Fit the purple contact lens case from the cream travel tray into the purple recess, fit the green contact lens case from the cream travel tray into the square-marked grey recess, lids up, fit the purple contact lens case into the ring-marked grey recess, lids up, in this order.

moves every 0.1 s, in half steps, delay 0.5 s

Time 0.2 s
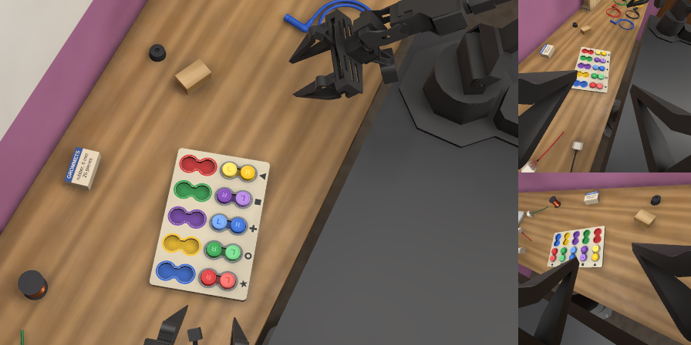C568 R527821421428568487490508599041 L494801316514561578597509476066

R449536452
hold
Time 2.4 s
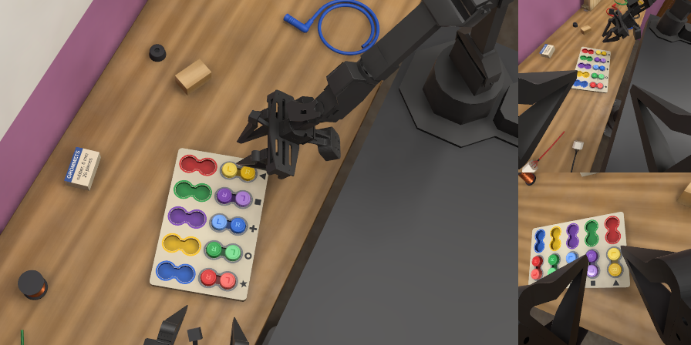C568 R503849397438578498499502600041 L494801316514561578597509476066

hold
R489498494
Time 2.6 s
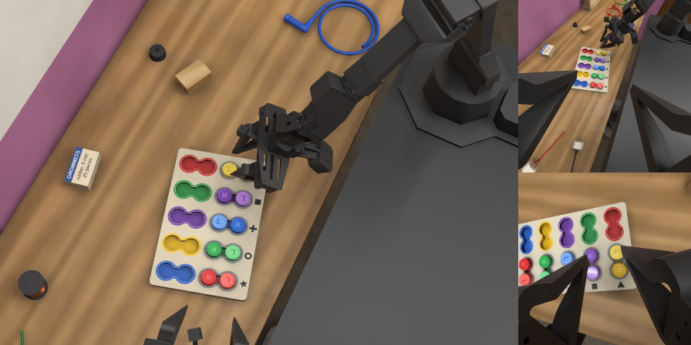C568 R501856394447585504504498600041 L494801316514561578597509476066

hold
hold
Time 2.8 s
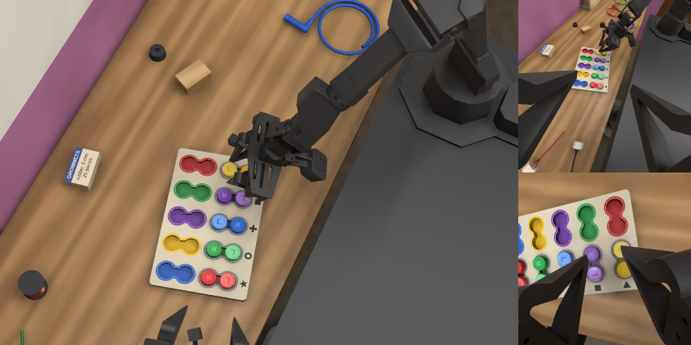C568 R500859392452588505507498600041 L494801316514561578597509476066

R490498491499498503500
R487506484499494503500
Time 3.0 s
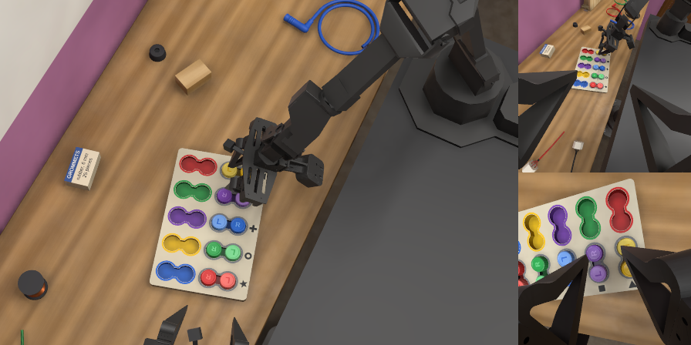C568 R500861391456590505509499600041 L494801316514561578597509476066

R483516475500490504500
R480522467500488506500
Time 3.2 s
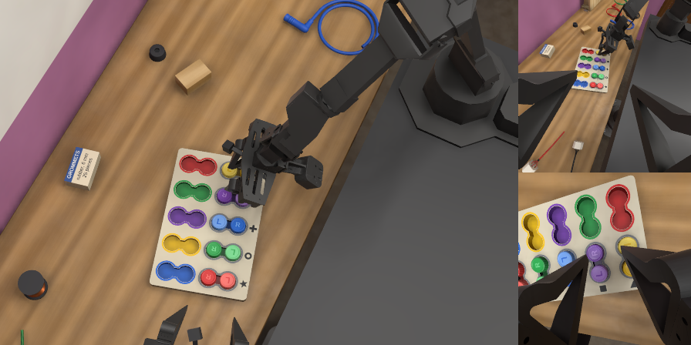C568 R500861391456590505510500599041 L494801316514561578597509476066

R480526467500490506500
R484528472500492504500
R487524479500492504500
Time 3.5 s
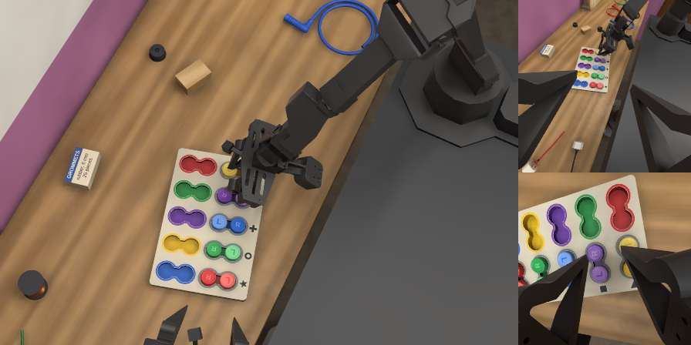C568 R500861391457590505510499599041 L494801316514561578597509476066

R489516485
R491508489
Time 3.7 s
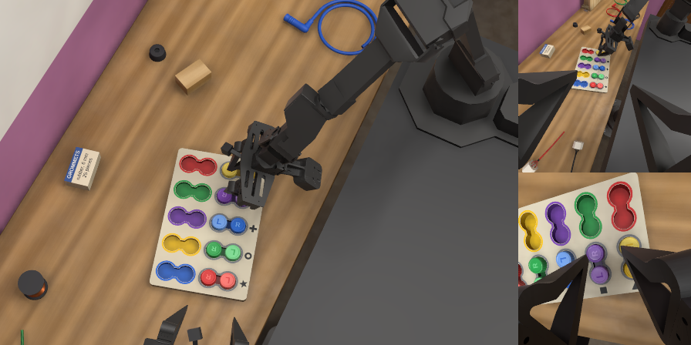C568 R499863390457590505509499600041 L494801316514561578597509476066

hold
hold
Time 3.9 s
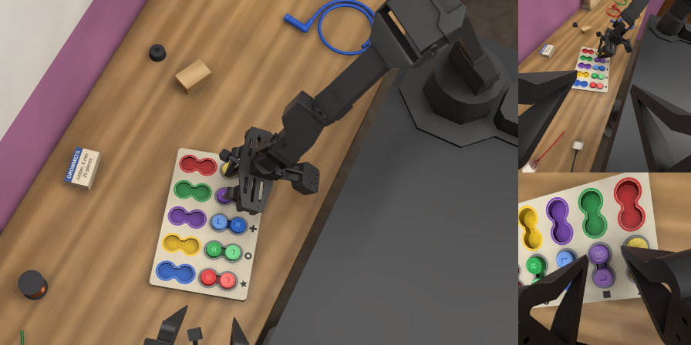C568 R498865388456590504506498600041 L494801316514561578597509476066

hold
R492492492497500503479
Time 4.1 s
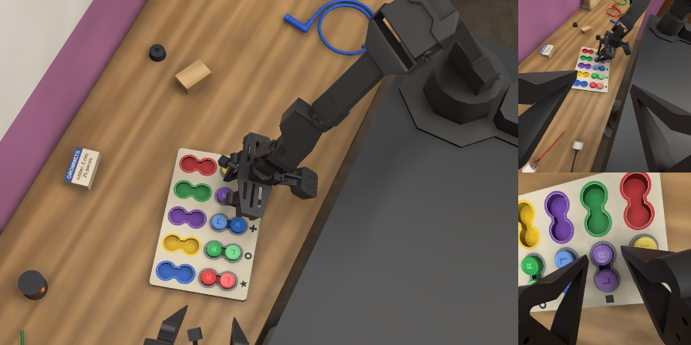C568 R498869387455589504504498600041 L494801316514561578597509476066

hold
R492492492
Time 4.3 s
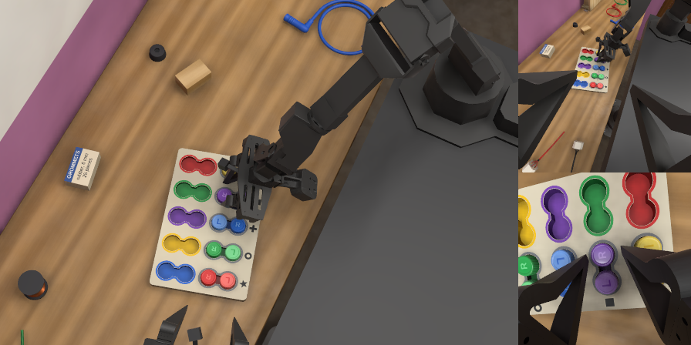C568 R498870386455589504503498600041 L494801316514561578597509476066

hold
hold
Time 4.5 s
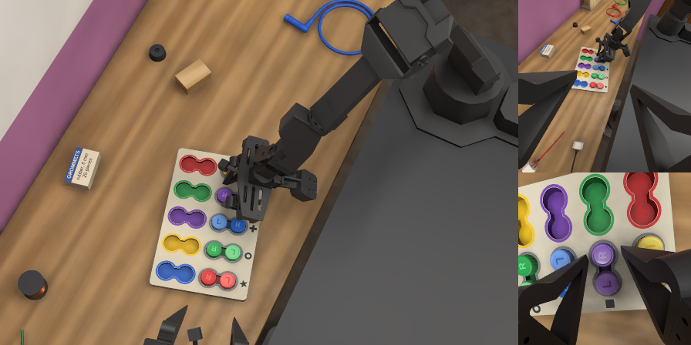C568 R498870386455589503503498600041 L494801316514561578597509476066

R491482493
R486462493498500505490
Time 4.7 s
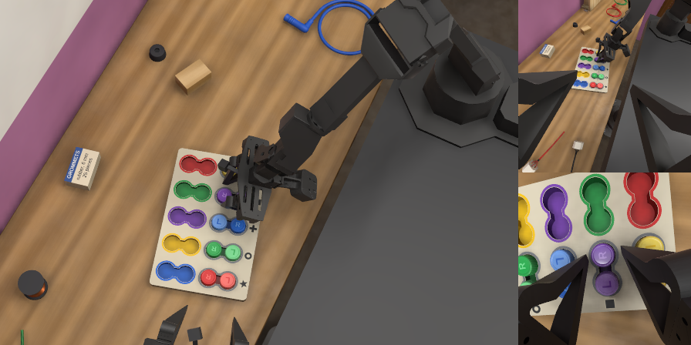C568 R498870386455589503503498600032 L494801316514561578597509476066

R486446493
R484430494
R484418492
R483416490
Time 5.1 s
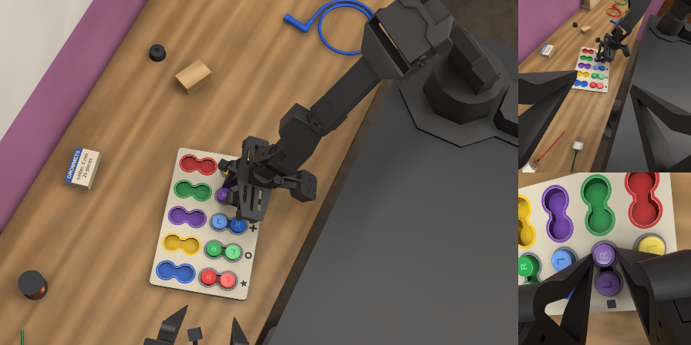C568 R498870386455589503503498600027 L494801316514561578597509476066

R483424490
hold
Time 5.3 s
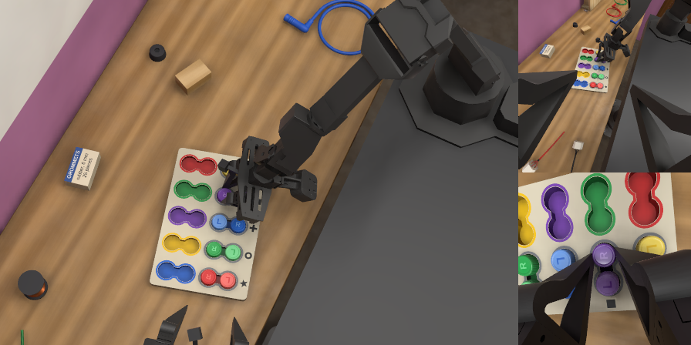C568 R498870386455589503503498600026 L494801316514561578597509476066

hold
hold
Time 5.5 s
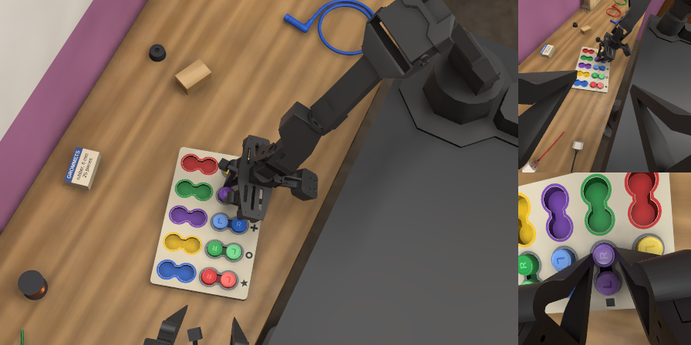C568 R498868387456590504503497600026 L494801316514561578597509476066

R480460489
R471468484
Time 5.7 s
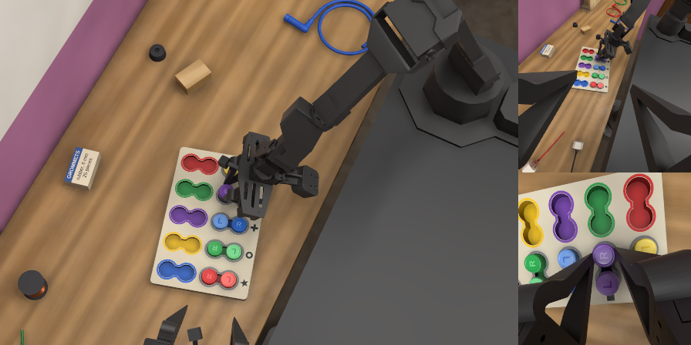C568 R498865387456590504503497600026 L494801316514561578597510476066

R458478477499498509500
R439478469500498511500
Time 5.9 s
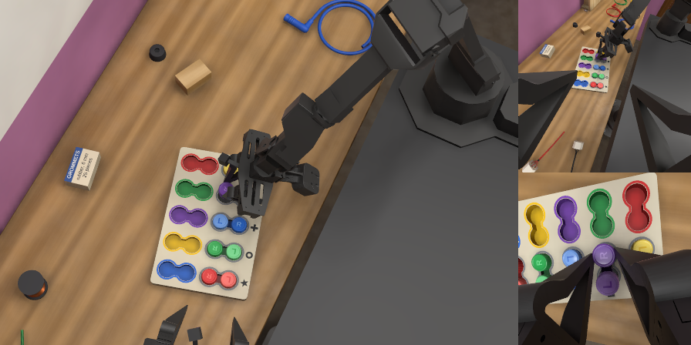C568 R498863387456590504503497600026 L494801316514561578597510476066

R429486465501498513500
R423488461501498513500
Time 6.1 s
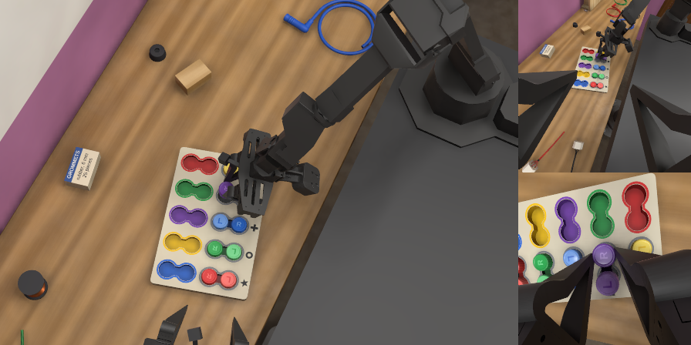C568 R498863387456590504504497600026 L494801316514561578597510476066

R420490460500500515500
R424494463500500515500
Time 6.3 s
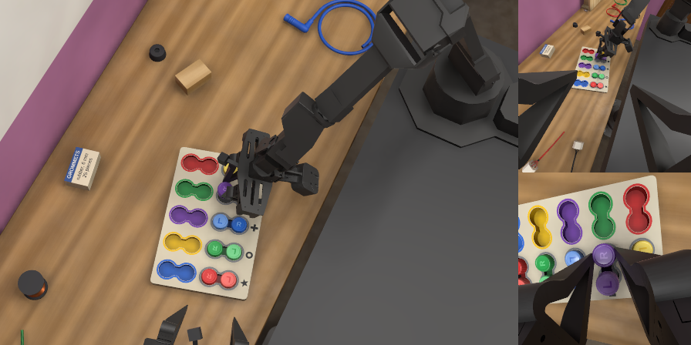C568 R497862386455589504504498600026 L494801316514561578597510476066

R431500466499498513500
R446506470498498512500
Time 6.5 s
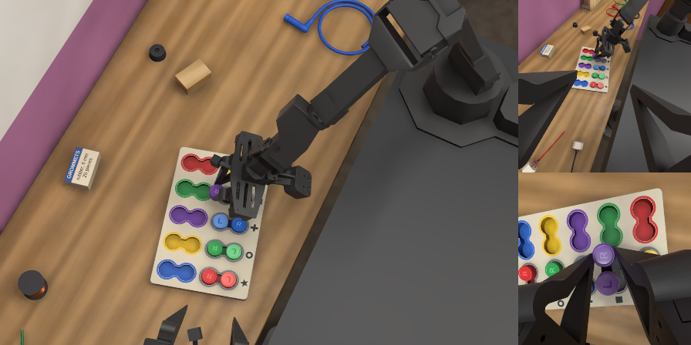C568 R492861384453588504503497600026 L494801316514561578597510476066

R459508476497498508500
R473504481
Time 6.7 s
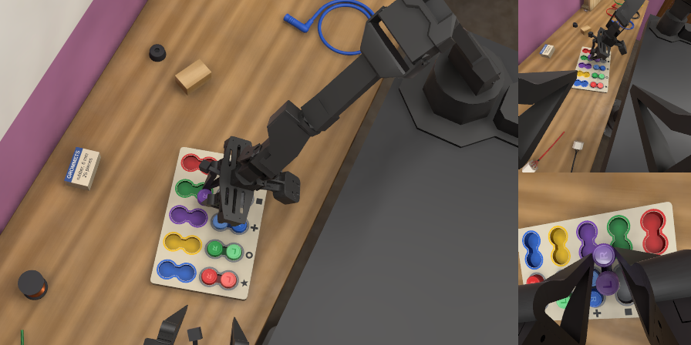C568 R486861381450587504503497600026 L494801316514561578597510476066

hold
R486490488498498505500
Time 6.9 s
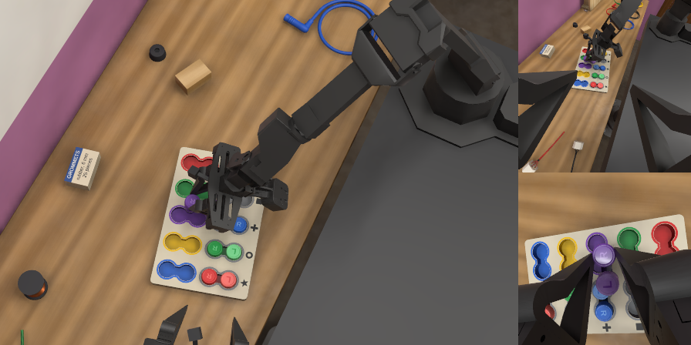C568 R482862379448585504503497600026 L494801316514561578597510476066

hold
hold
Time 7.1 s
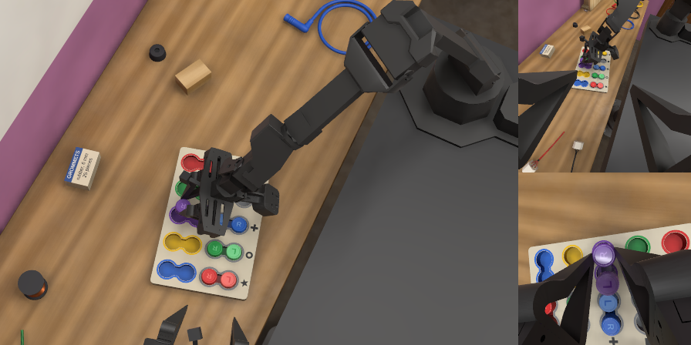C568 R479863378446584504503497600026 L494801316514561578597510476066

R491494493
R494502496
